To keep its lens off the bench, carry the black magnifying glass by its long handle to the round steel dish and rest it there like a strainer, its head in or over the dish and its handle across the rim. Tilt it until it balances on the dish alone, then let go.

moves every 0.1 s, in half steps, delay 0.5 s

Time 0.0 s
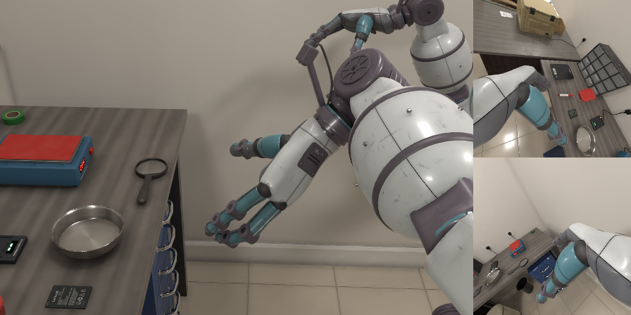C534 R564643584436555446436502577119t521486652i530630654m506630655e674712593 L501627418429558540520462590119t521514652i530370654m506370654e571598315

hold
Ri499500500m500498500
Ri497500500m500476498
Ri494500500m501446482
Ri493500499m502434454
Rm502454449
Rm502481465
Rm501495486
Rm500498492
Ri499499500m500500494
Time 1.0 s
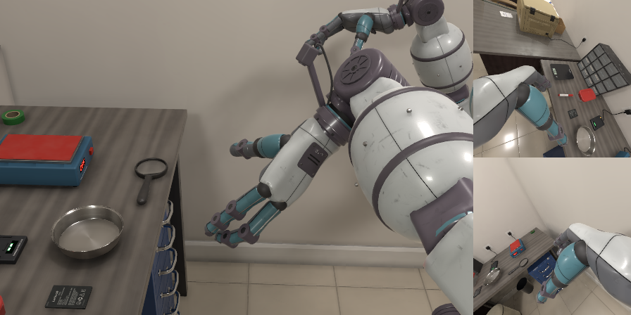C534 R564643584436555446436502577101t521486652i525629653m506587644e674712593 L501627418429558540520462590119t521514652i530370654m506370654e571598315

R491506497502498499500t500503501i499496500m500500496
R477512491503496501500t500507501i500494500
R456524482504494499500t500510501i500494499
R435538472509490499500t500510501i500493499
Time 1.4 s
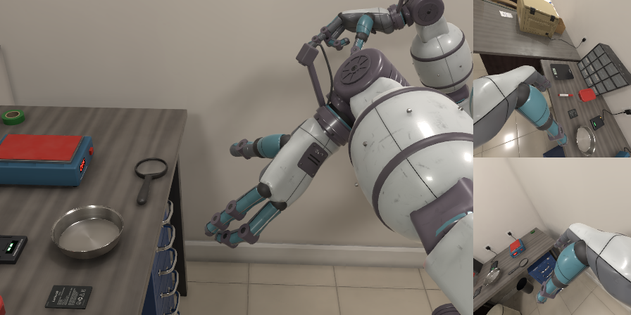C534 R564643584436555446436502577083t521486652i522626654m508555599e674712593 L501627418429558540520462590119t521514652i530370654m506370654e571598315

R417546467511488498500t500510500i500492499
R409550463511486498500t500510500i500491500
R406550462513486498500t500510500i500490496
R405552460515486497500t500509499i501490490
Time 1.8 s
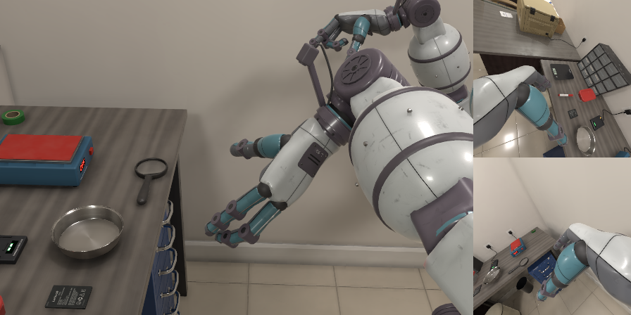C534 R561644582437555445435501576074t522492653i521618656m508554593e674712593 L501627418429558540520462590119t521514652i530370654m506370654e571598315

R404550462515486497500t500510494i502490486e455468530
R402548463515486497500t502510487i503491485e448462533
R402546463517486496500t502510483i502492491e441452538
R402544463517486493500t502507486i501497496e433440543
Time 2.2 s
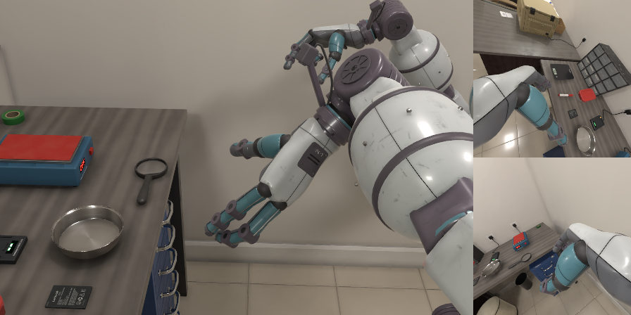C534 R547652576443560444429498570057t522503653i521608655m508554593e671710596 L501627418429558540520462590119t521514652i530370654m506370654e571597315

R400540464519486492500t500506492i500497499e423434543
R400538464522486493500t500504497e419426541
R408534468520488494500t500503499i500498500e420422535
R422530474517490493500e422448517
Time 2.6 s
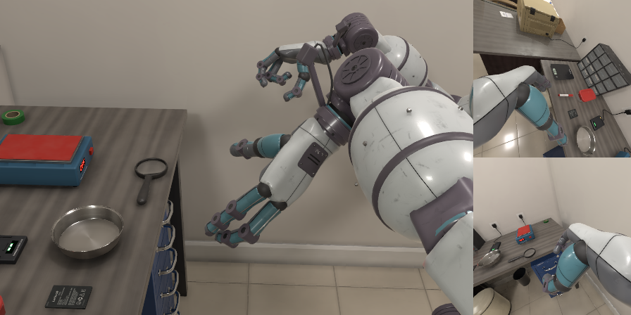C534 R528663568451567445421493561036t522517647i524593639m508554593e662703603 L501627418429558540520462590119t521514652i530370654m506370654e571597315

R429526478517490493500t500502500e412506485
R425524476517490493500i500498499m500500499e393556449
R417528470520488491500i500500499m501500500e377564433
R414526469522488490500t500501500i500501500m501500500e382532445
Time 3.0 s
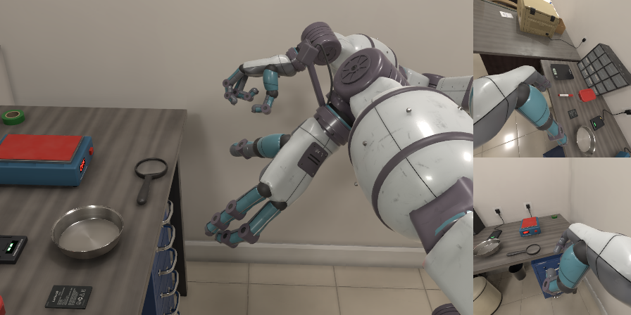C534 R506673560463579451414490550025t524526633i525588635m508554593e647689612 L501627418429558540520463591119t521514652i530370654m506370654e571597315

R423522472522490490500m500500501e403504460
R442514479517492493500m499500500
R461508485514494495500
R476506492
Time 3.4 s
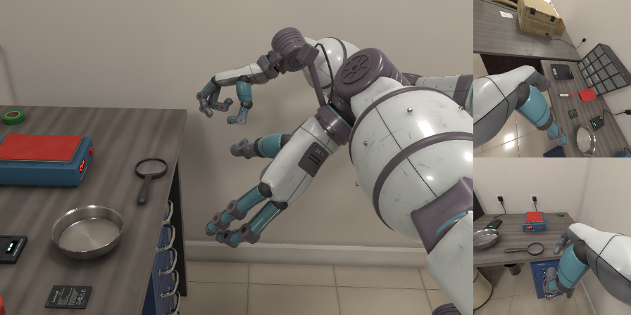C534 R493678556470585457410490543022t524528633i525587635m508554593e628687610 L501627418429558540520463591119t521514652i530370654m506370654e571598315

R487502499504500499500
hold
R502498499500500500500
R502500499
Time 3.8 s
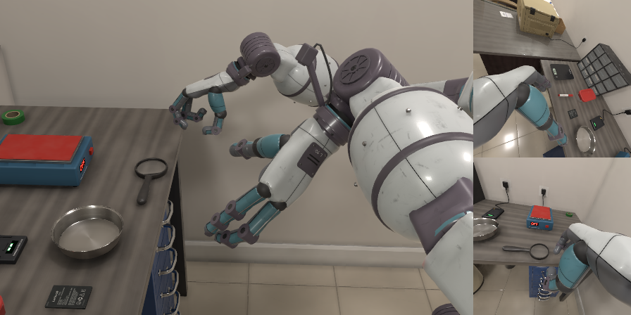C534 R477683550480593468406491533022t524529633i525588635m508554593e608691601 L501627417429558540520462590119t521514652i530370654m506370654e571597315

R495504496500498500500
R487508487503496498500
R472514473509492496500
R456522457516488492500
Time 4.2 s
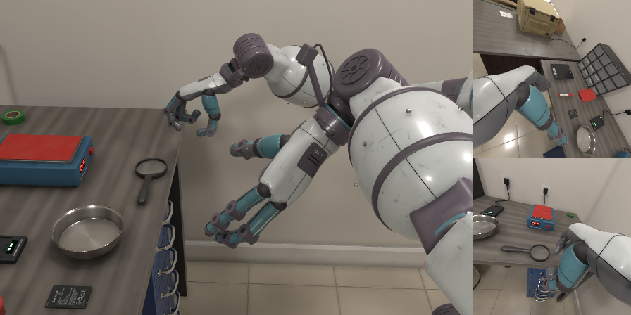C534 R475684550481594471406491532022t524529633i525588635m508554593e603690599 L501627418429558540520462590119t521514652i530370654m506370654e571597315

R443528445520484491500
R433532434522482490500
R431534431524482489500
R433534434524482489500
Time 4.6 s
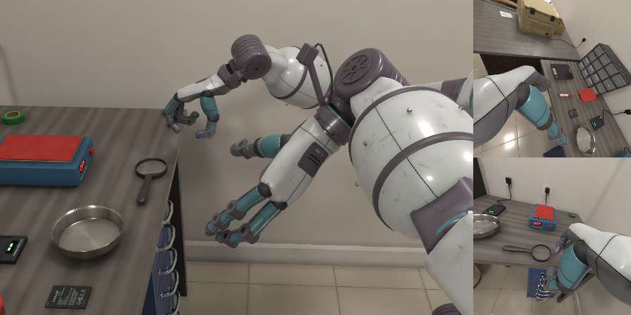C534 R474685548482594471405491531022t524529633i525588635m508554593e602690598 L501627418429558540520462590119t521514652i530370654m506370654e571597315

R442532443522484493500
R454532454517486496500
R468530466512490497500
R480526482
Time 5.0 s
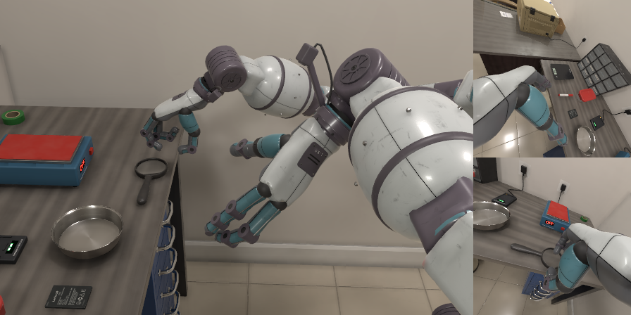C534 R461691537492598484402495518022t524529633i525588635m508554593e588689589 L501627418429558540520463590119t521514652i530370654m506370654e571597315

R493520493
R500510500500500500500
R500502500
hold
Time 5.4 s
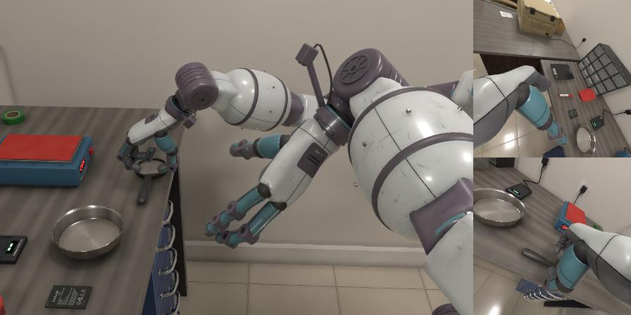C534 R451698526499600497400499506022t524529633i525588635m508554593e573687577 L501627417429558540520462590119t521514652i530370654m506370654e571597315

hold
R500514500
R498528501501500502500
R498534501
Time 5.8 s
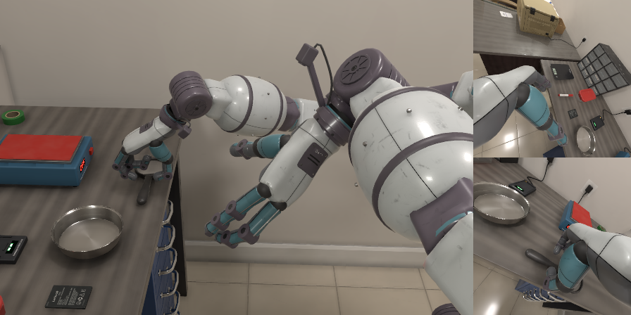C534 R449701525500600499400500505022t524529633i525588635m508554593e571687574 L501627418429558540520462590119t521514652i530370654m506370654e571598315

R498528501
R500522500
R500520500
hold
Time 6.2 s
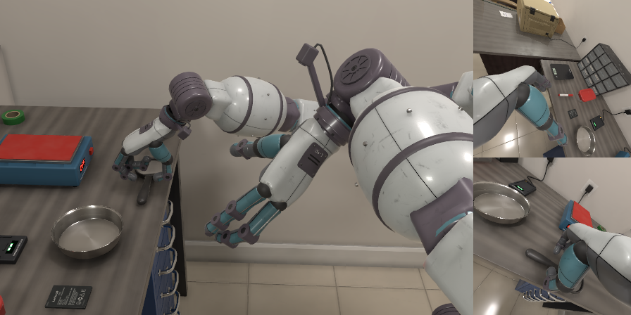C534 R449702525500600499400500505022t524529633i525588635m508554593e571688574 L501627418429558540520462590119t521514652i530370654m506370654e571597315

Ri500500501
hold
hold
Rt500502500i500499501
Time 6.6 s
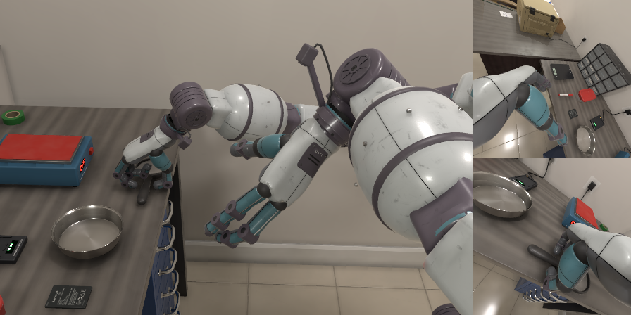C534 R449708525499600500400499505022t524529633i525588634m508554593e573690574 L501627418429558540520462590119t521514652i530370654m506370654e571598315

Rt500505500i500496501
hold
Ri500496501
Ri500496501
Ri500496501
Rt500502500i500496501
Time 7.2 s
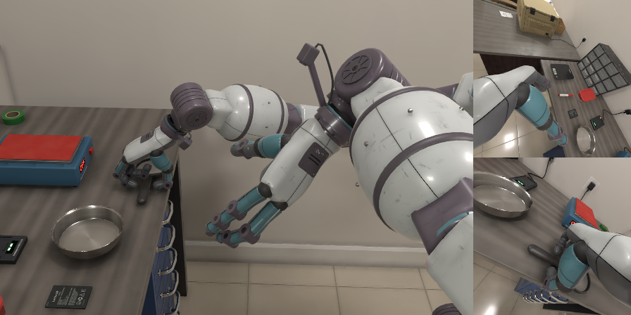C534 R448708525499600500400499505021t524530633i525588634m508554593e573690574 L501627418429558540520462590119t521514652i530370654m506370654e571598315

Rt500503500i500496501
R503512501i500496501
Rt500503500i500496501
Ri500496501
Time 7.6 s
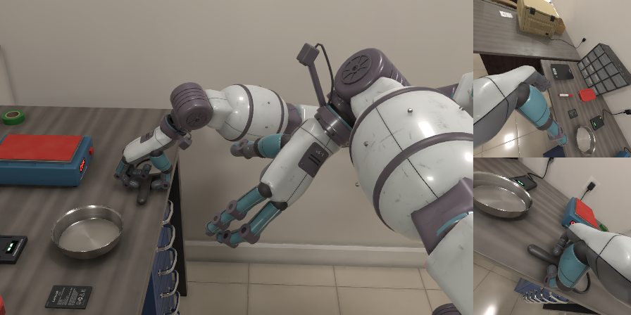C534 R448708525499600500400499505014t524534633i526583634m508554593e573691574 L501627418429558540520462590119t521514652i530370654m506370654e571598315

Rt500503500i500496501
Ri500496501
Rt500499500i500501501
Rt501504499i501496499m500500498
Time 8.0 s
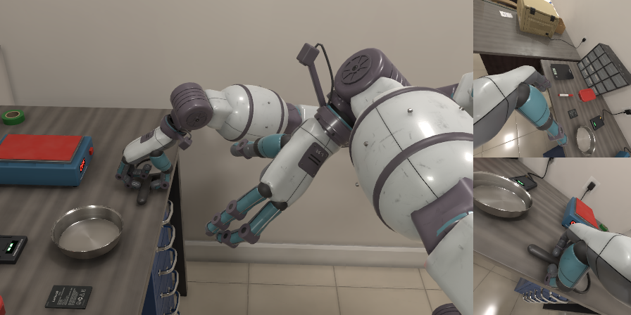C534 R449708525499600500400499505010t524536633i526579634m508554593e573691574 L501627418429558540520462590119t521514652i530370654m506370654e571598315

Rt501510496i501491496m500499496
R502510499t501513494i502488494
R500496500i502489495m501500496e496490505
R499480498t501513495i502488495m501500496
R499460496m500500496
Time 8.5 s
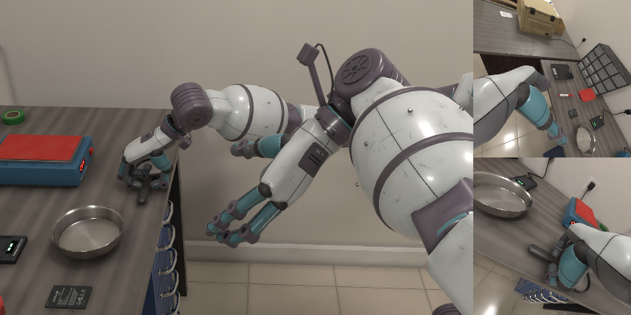C534 R449708525499600500400499505006t524538633i527575634m508554593e573691574 L501627417429558540520462590119t521514652i530370654m506370654e571598315

R499442491t502513495i502487495m500500496
R498418487500498500500
R495404482499496498500t503514494m500500496
R489402462496494498500
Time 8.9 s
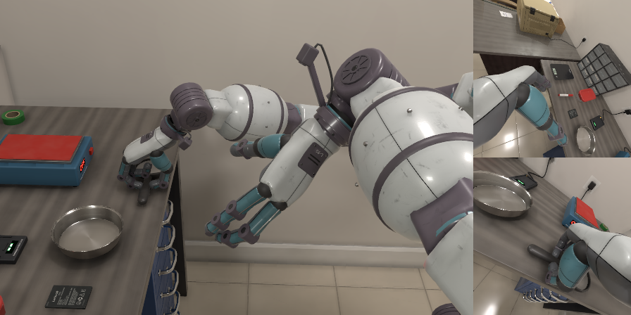C534 R449708525499600500400499505003t524540631i527573633m508553588e573690574 L501627418429558540520462590119t521514652i530370654m506370654e571598315

R484416441494492499500
R479442415492488498500i503487493m500501498e451470453
R472466403492484498500e454478447
R470488395489484498500e457490437
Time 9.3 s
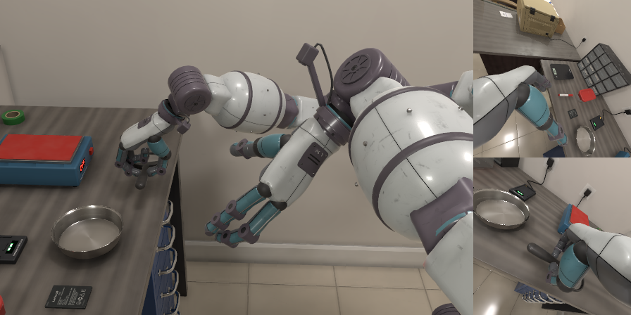C534 R448694523499600500400499504002t523540632i527573634m509554583e569686574 L501627418429558540520462590119t521514652i530370654m506370654e571598315

R470496392489484498500e462494434
R472500391487484499500
R470498392488484501500
R471502394488484501500
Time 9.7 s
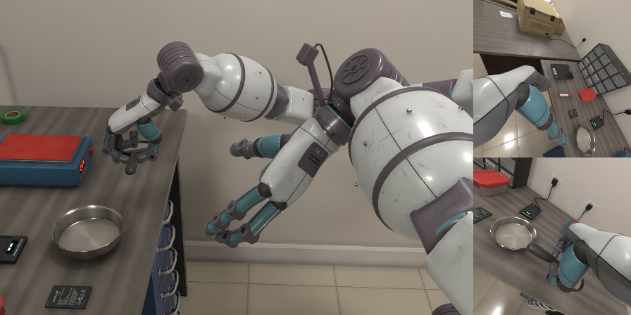C534 R446680512500600496400500499002t524540632i527573634m509554580e560678567 L501627418429558540520462590119t521514652i530370654m506370654e571598315

R471502394488484501500
R472506403490486500500
R476510415490488500500
R483526432493490500500
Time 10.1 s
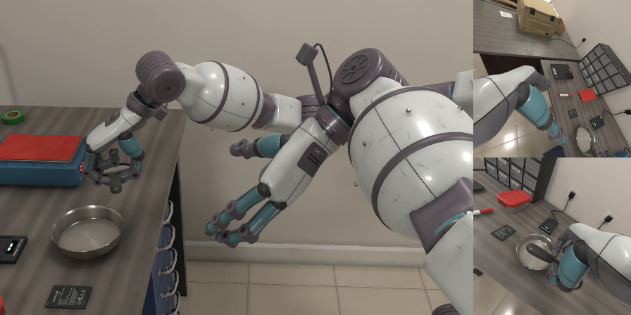C534 R439678487503599487401502486003t524540632i529572634m509555579e552676553 L501627418429558540520462590119t521514652i530370654m506370654e571598315

R487538449494492502500
R491542470
R494532485497498502500
R498516497
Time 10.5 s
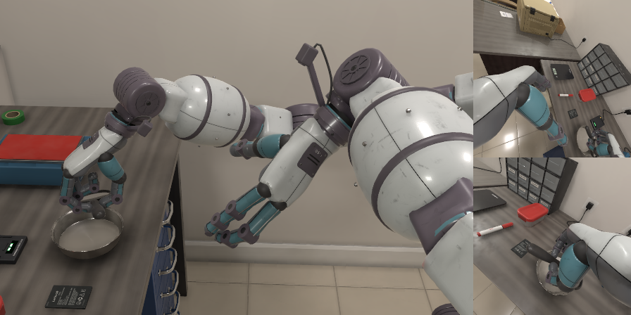C534 R433679466506598481403501475003t524540632i529572634m509555579e545674538 L501627418429558540520462590119t521514652i530370654m506370654e571598315

hold
R501498502
Rt504514494m500501499
hold
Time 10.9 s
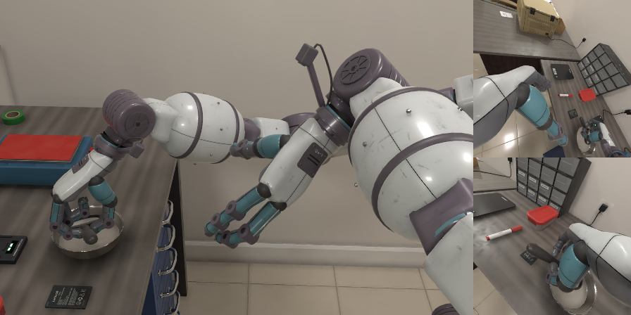C534 R431686456508597478405500470003t524540632i529572634m509555579e544676530 L501627417429558540520462590119t521514652i530370654m506370654e571598315

hold
R500512500
R500524500
R500532500502500499500e505508504
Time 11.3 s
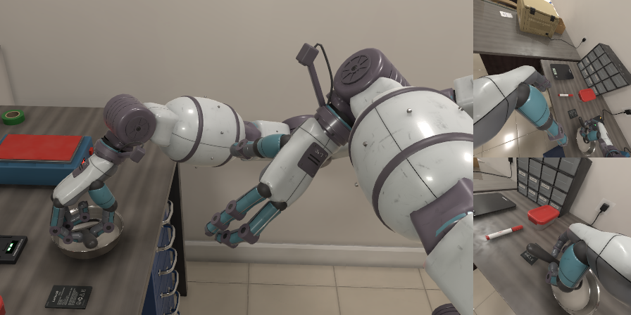C534 R431687456507597477405499470003t524540632i529572634m509555579e544677530 L501627418429558540520462590119t521514652i530370654m506370654e571598315

R498530501
R498524501
R502522499
R502518499
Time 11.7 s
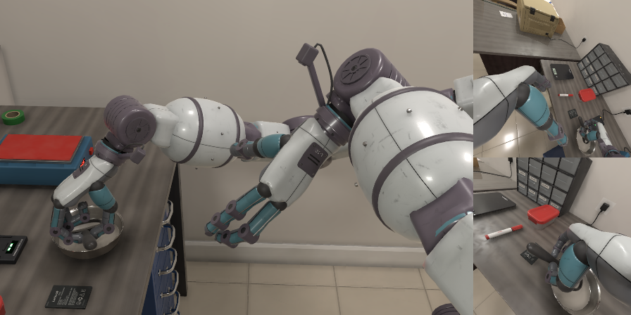C534 R431689456507597477405499470003t524540632i529572634m509556578e544678530 L501627418429558540520462590119t521514652i530370654m506370654e571598315

R500516500
R498510501
hold
hold
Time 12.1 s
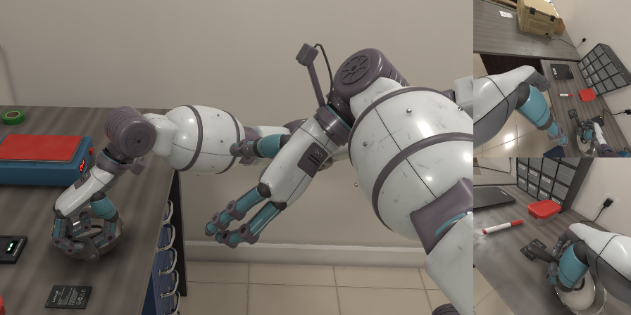C534 R430694456507597477405500470003t525540632i529572634m509556578e545680530 L501627418429558540520462590119t521514652i530370654m506370654e571598315

hold
Rt502507498i500493497
Rt500500501i500499500
Rt500499500i500501500
hold
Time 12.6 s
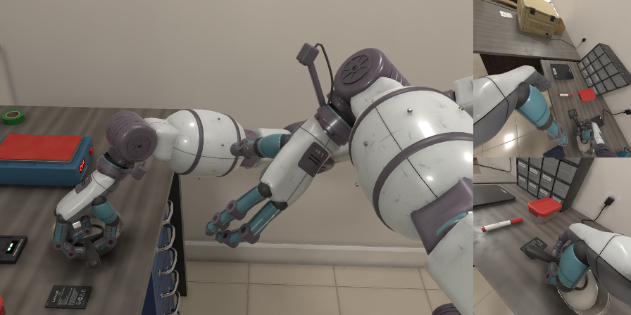C534 R431696456507597478405500470003t525540632i529572634m509556578e546681530 L501627418429558540520462590119t521514652i530370654m506370654e571598315

Rt500500499
Rt500499500i500501500
Rt500495500i500505500m500500501
Rt500490500i498512500m500499507
Rt500489502i497513500m500498509
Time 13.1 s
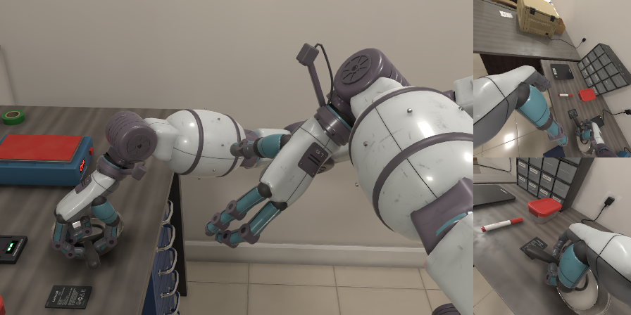C534 R430697456507597478405500470006t524539633i528574635m509556578e546681530 L501627418429558540520462590119t521514652i530370654m506370654e571598315

Rt500495501i497508501m500498509
Rm500500507
Rm500501505
R501492502t500501500
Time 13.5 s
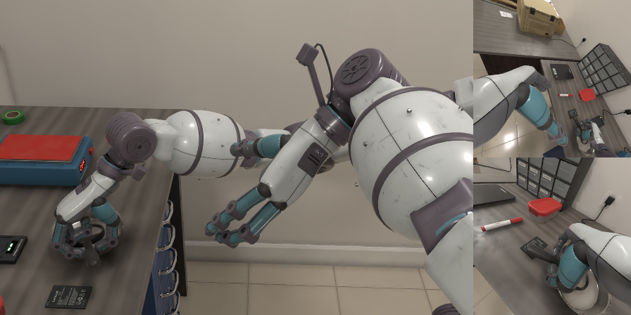C534 R431697456507597477405500470011t524535632i528577635m509556579e546681530 L501627418429558540520462590119t521514652i530370654m506370654e571598315

R499478506m500500502
R497460509
R496444512
R502434518501500504500
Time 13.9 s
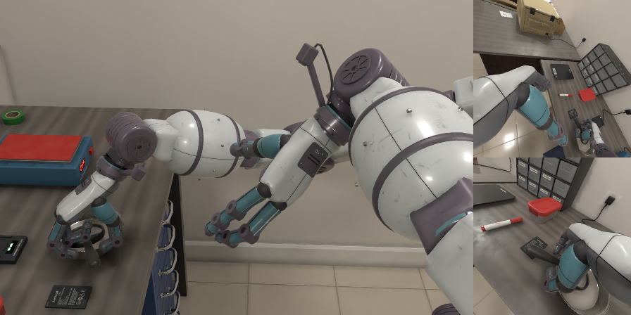C534 R431697456507597477405500470022t524528633i525588635m509554590e546681530 L501627418429558540520462590119t521514652i530370654m506370654e571598315

R514426524499502513500
R530430530500504522500
R543446531500506529500
R551462528500508532500e544544572
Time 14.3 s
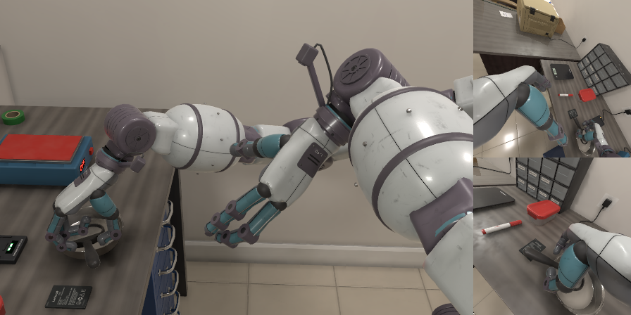C534 R430692457507597477405500470022t524528633i525588636m509554593e545680530 L501627418429558540520462590119t521514652i530370654m506370654e571598315

R552470527500508532500
R552472527501508533500
R553474524501508533500
R550474524500506532500
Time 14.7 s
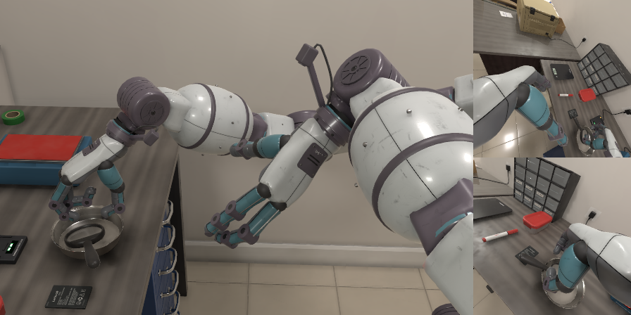C534 R434677462496597477405489472022t524528633i525588636m509554593e546678537 L501627417429558540520462590119t521514652i530370654m506370654e571598315

R546476525500506529500
R538482520500506524500
R528488513501504519500
R514492507501502512500
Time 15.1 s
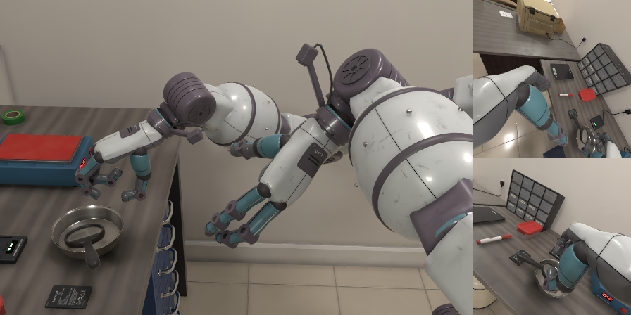C534 R442671467474594478408470477022t524528633i525588636m509554593e556687550 L501627418429558540520462590119t521514652i530370654m506370654e571598315

hold
R500500500
hold
hold
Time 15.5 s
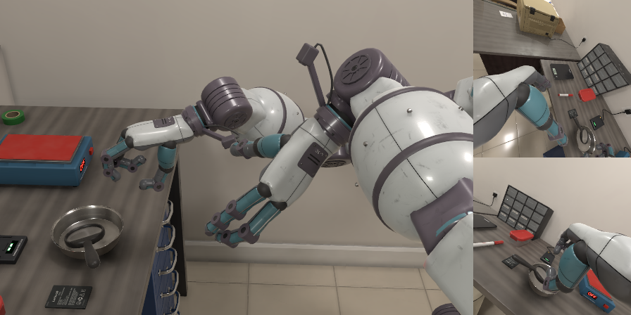C534 R451665473453586480416449482022t524528633i525588636m509554593e565695558 L501627418429558540520462590119t521514652i530370654m506370654e571598315

R500500500
hold
hold
hold
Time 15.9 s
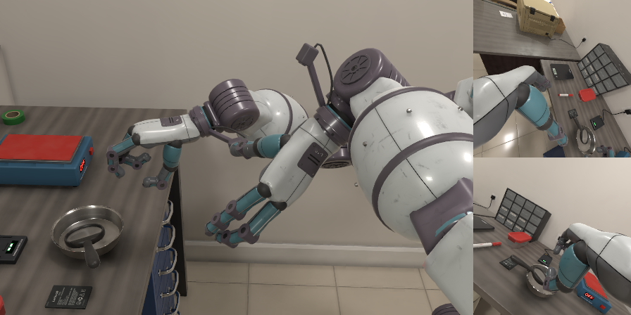C534 R452664473450584481418446482022t524528633i525588636m509554593e567697560 L501627418429558540520462590119t521514652i530370654m506370654e571598315

hold
hold
hold
hold
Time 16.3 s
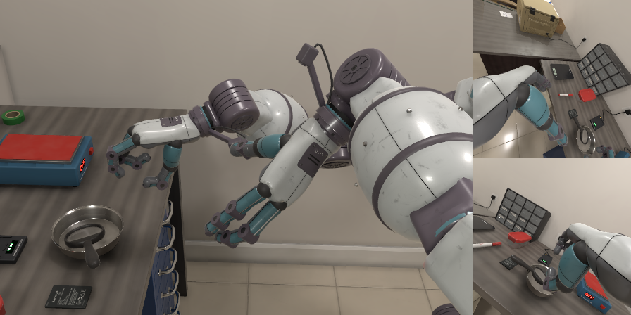C534 R452665473450584481418446482022t524528633i525588636m509554593e567697560 L501627418429558540520462590119t521514652i530370654m506370654e571598315

hold
hold
hold
hold
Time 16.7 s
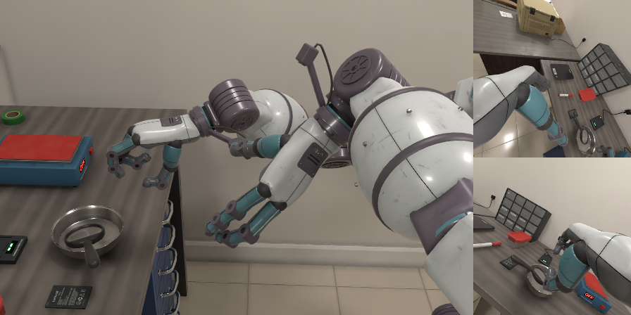C534 R452665473450584481418446482022t524528633i525588636m509554593e567697560 L501627418429558540520462590119t521514652i530370654m506370654e571598315

done
